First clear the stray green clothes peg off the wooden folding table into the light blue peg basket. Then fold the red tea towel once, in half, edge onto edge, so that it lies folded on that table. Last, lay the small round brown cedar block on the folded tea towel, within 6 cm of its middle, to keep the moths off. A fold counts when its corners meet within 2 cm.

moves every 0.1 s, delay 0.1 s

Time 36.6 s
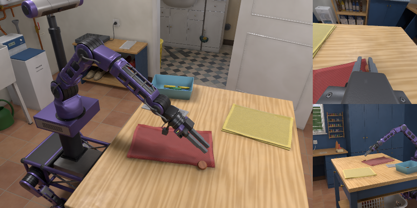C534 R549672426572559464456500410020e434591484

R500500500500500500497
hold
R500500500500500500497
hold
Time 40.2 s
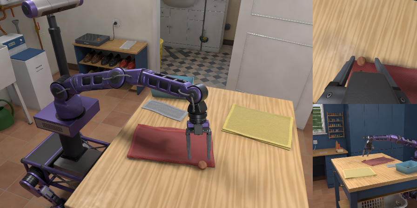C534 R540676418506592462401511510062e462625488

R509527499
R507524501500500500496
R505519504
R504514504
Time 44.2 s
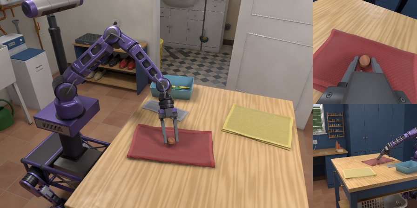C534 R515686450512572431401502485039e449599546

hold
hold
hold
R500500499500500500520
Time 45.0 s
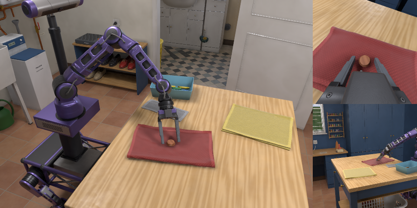C534 R515683452511572431401502485062e448598547

R498463517504500501508
R497460518506500501500
R497460519508500502506
R497462518509500502500
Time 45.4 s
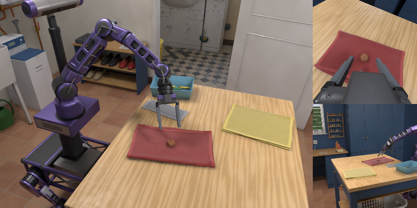C534 R514669459511577437401502485075e440590546

R497465517509500502504
R498473513508500502500
R499481509506500502500
R499490505
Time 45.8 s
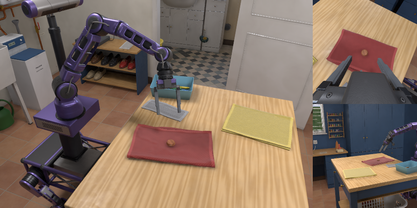C534 R513656465508584447401501485080e432582541

hold
hold
hold
hold
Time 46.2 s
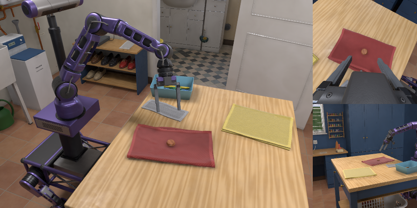C534 R513654466508585448401500485080e431581540

hold
hold
hold
hold
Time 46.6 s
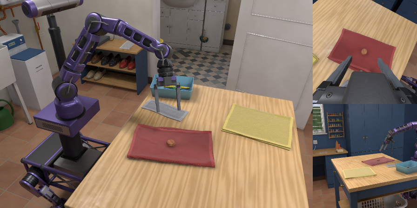C534 R513654466508585448401500485080e431581540

hold
hold
hold
hold
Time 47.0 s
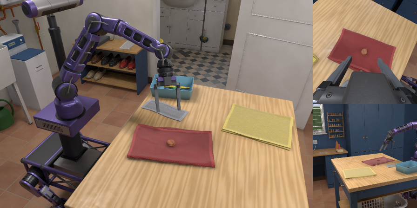C534 R513654466508585448401500485080e431581540

done
